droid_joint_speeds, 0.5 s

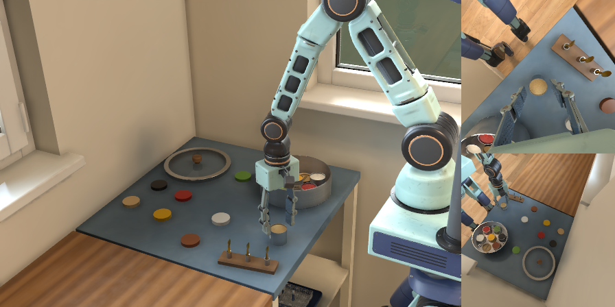R joints -6 28 4 132 -5 21 41, 379 56 63, 0 0 -100, 46 89 0, 62. Torso joints 381. Base. Camera -254 1245 990, 48 -74 -47, -85 -52 -5

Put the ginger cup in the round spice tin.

[-0.01, 0.07, -0.01, -0.01, -0.01, -0.06, 0.01, 0.55, 0.000, 0.000, 0.000, 0.000]
